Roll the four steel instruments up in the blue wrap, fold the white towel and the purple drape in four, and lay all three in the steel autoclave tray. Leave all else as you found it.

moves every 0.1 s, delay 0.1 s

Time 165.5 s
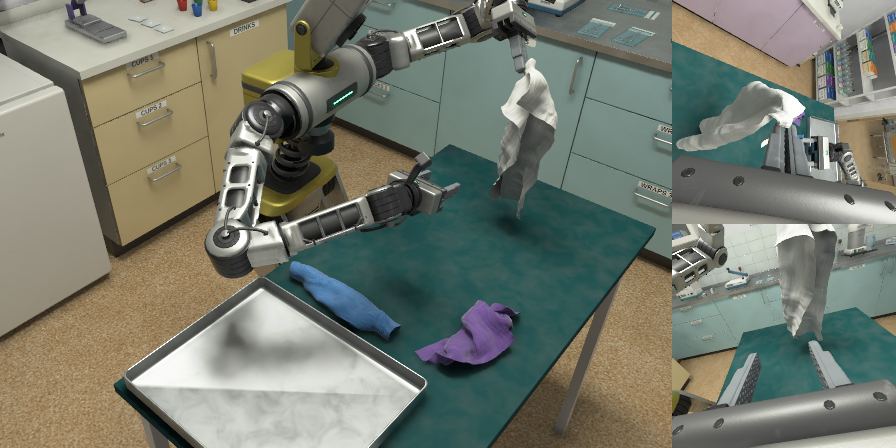C539 R558698535563526574576500435061e454696478 L598649567511564424435447446002e595659663

Re497488503 L500480501e500480500
Re497488503 L500480501e500480500
Re497488503 L500480500e500480500
Re498489503 L500481500e500481500
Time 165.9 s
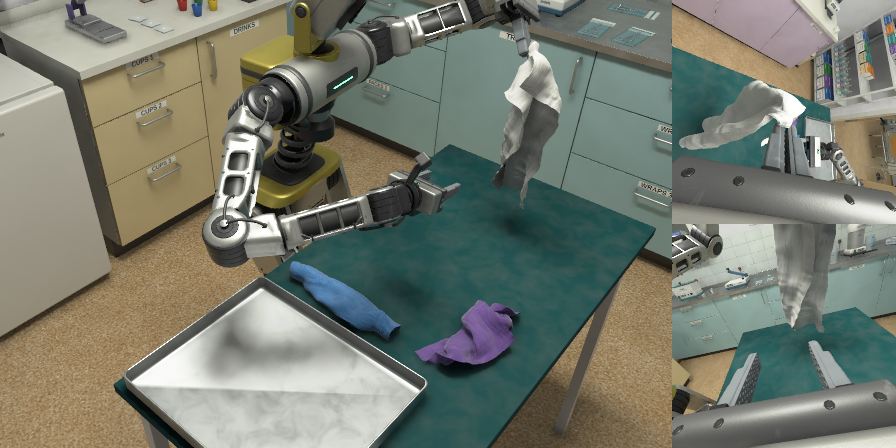C539 R558698535563526574576500435061e453690480 L598639567511564424435447446002e595650663

Re498491502 L500484500e500484500
R500500500e498492502 L500486500e500486500
Re499493502 L500487500e500488500
Re499494502 L500490500e500490500
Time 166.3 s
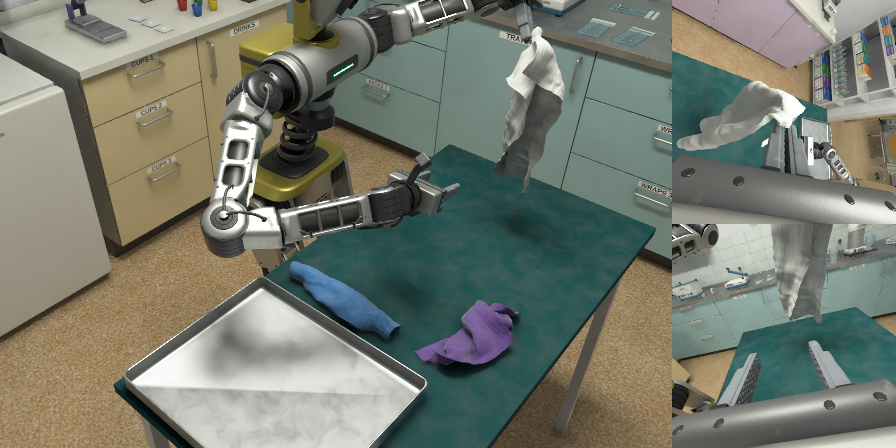C539 R558698535563526574576500435061e453686481 L598632567511564424435447446002e595643663

R500499500 L500494500e500494500
L500497500e500497500
hold
R499500500
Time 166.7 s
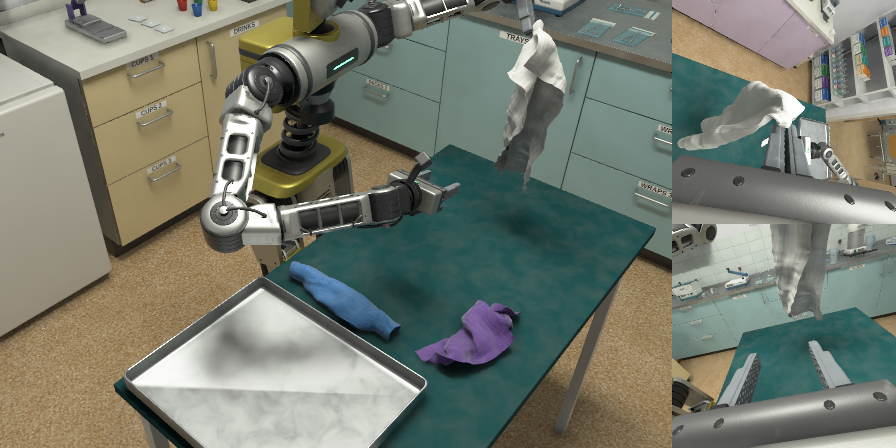C539 R558698535563526574576500435061e453685481 L598630567511564424435447446002e595642663

hold
hold
hold
hold
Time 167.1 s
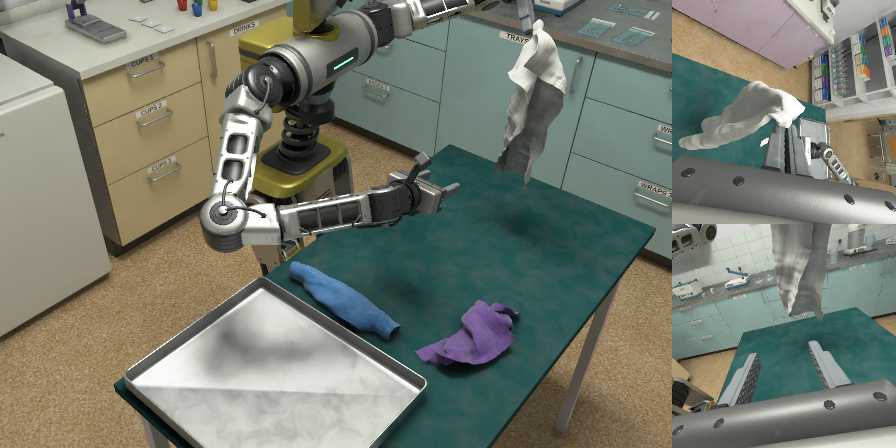C539 R558698535563526574576500435061e453685481 L598630567511564424435447446002e595642663

hold
hold
hold
R508504508501500499500
R516509516502500497500
